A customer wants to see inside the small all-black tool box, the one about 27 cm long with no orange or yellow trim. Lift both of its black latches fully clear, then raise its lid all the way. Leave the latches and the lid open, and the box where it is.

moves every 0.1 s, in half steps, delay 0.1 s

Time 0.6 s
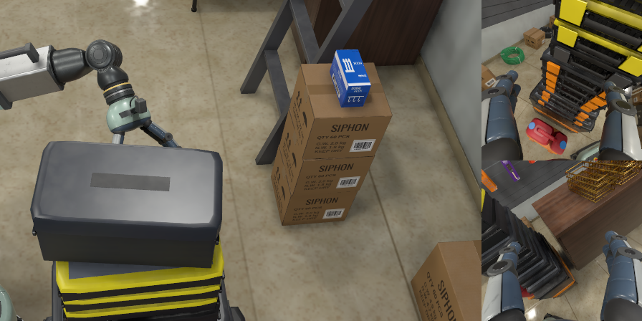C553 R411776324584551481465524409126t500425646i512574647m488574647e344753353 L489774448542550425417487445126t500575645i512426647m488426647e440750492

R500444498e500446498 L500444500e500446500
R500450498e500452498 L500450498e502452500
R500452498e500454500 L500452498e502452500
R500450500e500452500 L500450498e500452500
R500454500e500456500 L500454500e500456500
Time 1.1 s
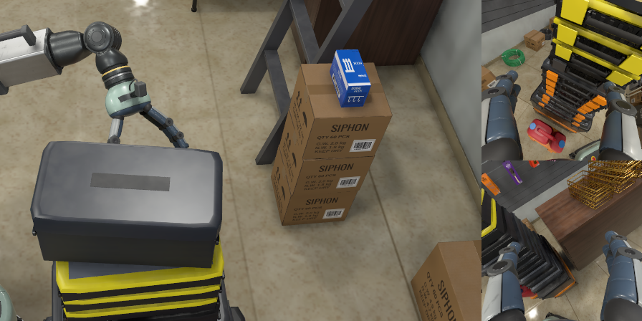C553 R410764324584551481465524409126t500425646i512574647m488574647e344741353 L489762448542551425417487445126t500575645i512426647m488426647e440738492

R500460500e500462500 L500460500e500460500
R500458500e500458500 L500458500e498458500
R500454500e500454500 L500454500e500454500
R498448500e500450500 L498448500e500450500
R498444500e500446500 L498444500e500446500
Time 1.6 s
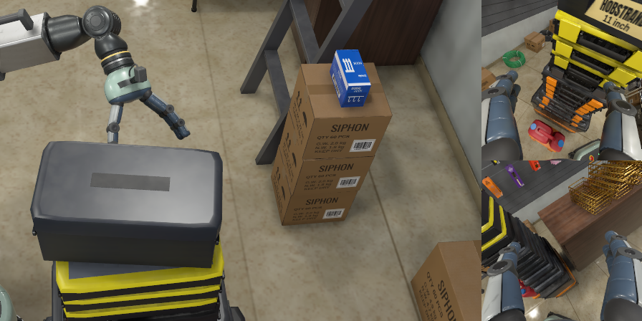C553 R411754324584551481465524409126t500425646i512574647m488574647e344731353 L489752448542551425417487445126t500575645i512426647m488426647e440728492

R498444500e500446500 L500444500e500446500
R500448498e500450500 L500446500e502448499
R500454498e500456500 L500454500e502454500
R500460500e500460500 L500460500e500460500
R500468500e500468502 L500468498e500466498
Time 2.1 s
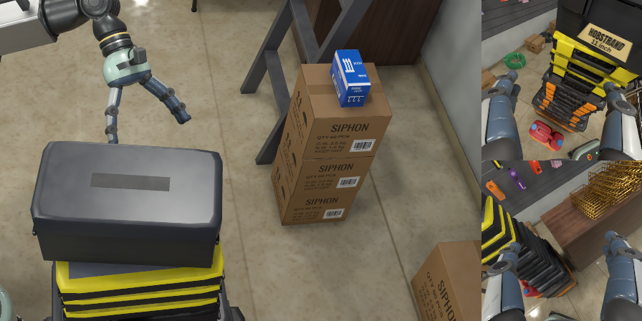C553 R410742324584551481465524409126t500425646i512574647m488574647e344720353 L489739448542551425417487445126t500575645i512426647m488426647e440717492

R500482500
hold
hold
hold
hold
hold
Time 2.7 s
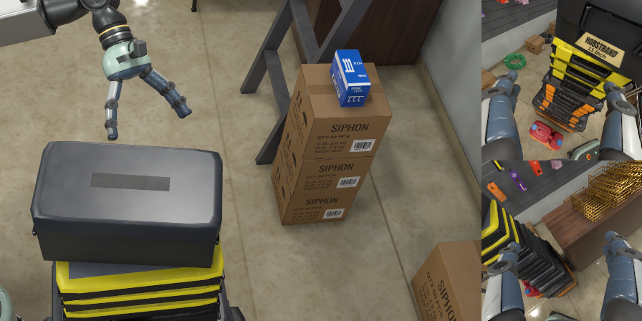C553 R410738324584551481465524409126t500425646i512574647m488574647e344716353 L489736448542550425417487445126t500575645i512426647m488426647e440713492

L501490502505506495500
L503484505511512490500
L507478506516520483500
L509476504520524478500
L510476502523528475500
L510478500525528473500
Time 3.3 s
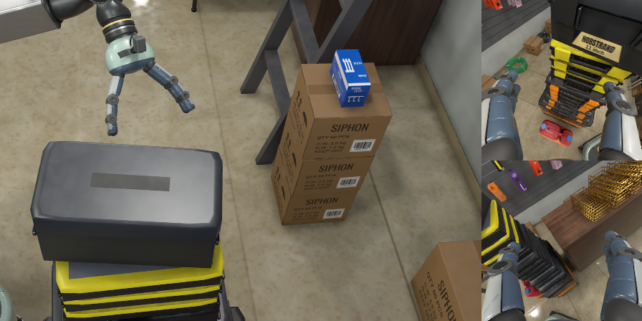C553 R410738324584551481465524409126t500425646i512574647m488574647e344716353 L490733449539553425411499453126t500575645i512426647m488426647e443709492

L511480499525528473500
L511482497525526475500
L512482495525526475500
L510482492523526473500
L510484492523526473500
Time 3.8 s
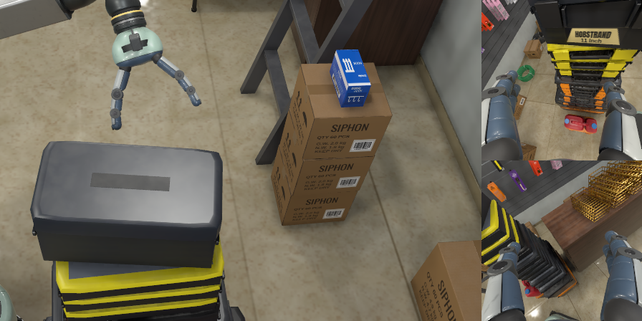C553 R410738324584551481465524409126t500425646i512574647m488574647e344716353 L492729449535560428406525475126t500575645i512426647m488426647e448701491

L512486493525526473500
L512486495525526475500
L512484493525526475500
L512484493525528475500
L512484495525528473500
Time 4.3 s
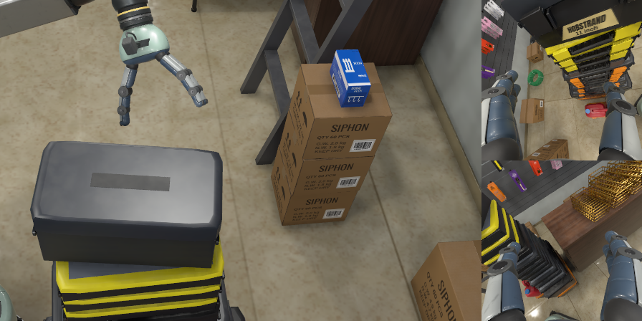C553 R410738324584551481465524409126t500425646i512574647m488574647e344716353 L495726447533567433411546501126t500575645i512426647m488426647e452695487

L512486495523528475500
L512486495523526475500
L512484493525526475500
L512484493525528475500
L514484493525528475500
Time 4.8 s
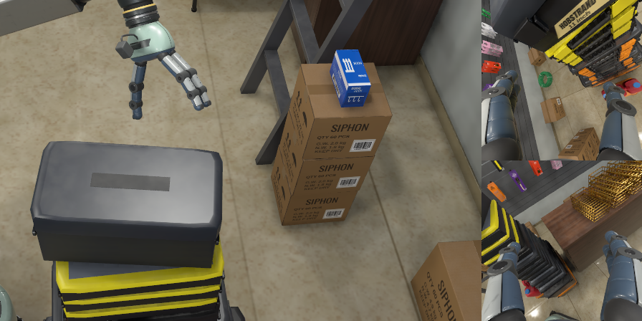C553 R410738324584551481465524409126t500425646i512574647m488574647e344716353 L498723446533571439424559527126t500575645i512426647m488426647e455690483

L514484493523528475500
L515484491525528475500
L513484489525528475500
L514484487525528475500
L514484487525528475500
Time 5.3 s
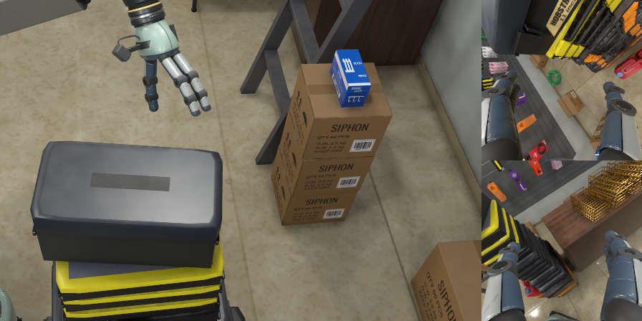C553 R410738324584551481465524409126t500425646i512574647m488574647e344716353 L501720445535576445445564554126t500575645i512426647m488426647e458685479

L514484485524528477500
L513486483524528477500
L513488481524528477500
L514488479525528475500
L514488477525528475500
